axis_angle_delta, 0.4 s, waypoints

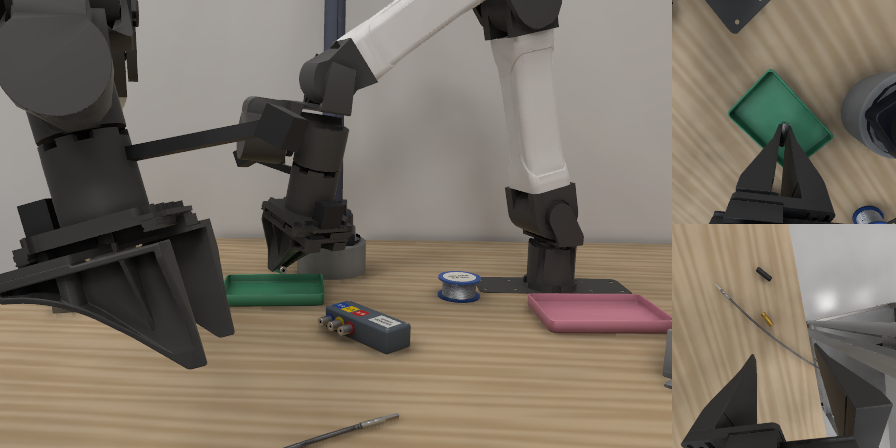R 522 -56 958, 14 27 -95, 99 -1 14, 75. L 116 -66 894, -12 -20 -97, -64 76 -8, 9. Camera 920 43 1119, -98 -4 -21, -4 100 0

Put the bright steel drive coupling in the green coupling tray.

right position: 0.0 0.0 0.0; rotation: 0.45 -0.78 -0.43 0.1
left position: -0.4 -1.2 -2.6; rotation: 0.93 0.17 -0.32 0.6; gripper: 0.4
